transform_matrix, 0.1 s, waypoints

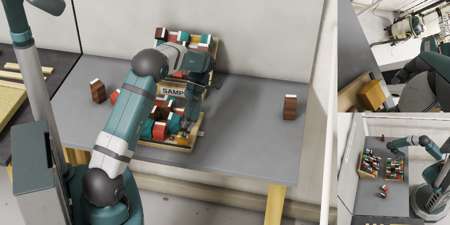R 366 307 76, -36 13 -92, -32 -95 0, 34, tips 14 13 124, 15 79 125, 6 44 66. Base. Camera 52 -913 1270, 16 73 -66, 97 -25 -4
matrix: 0.875 -0.319 -0.364 0.366 -0.293 -0.948 0.127 0.307 -0.385 -0.004 -0.923 0.076; gripper: 0.034; thumb: 0.014 0.013 0.124; index: 0.015 0.079 0.125; middle: 0.006 0.044 0.066
base: 0.000 0.000 0.000

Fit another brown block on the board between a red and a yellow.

matrix: 0.919 -0.068 -0.388 0.339 0.034 -0.967 0.252 0.325 -0.392 -0.245 -0.887 0.146; gripper: 0.035; thumb: 0.015 0.012 0.124; index: 0.015 0.080 0.125; middle: 0.006 0.043 0.073
base: 0.000 0.000 0.001
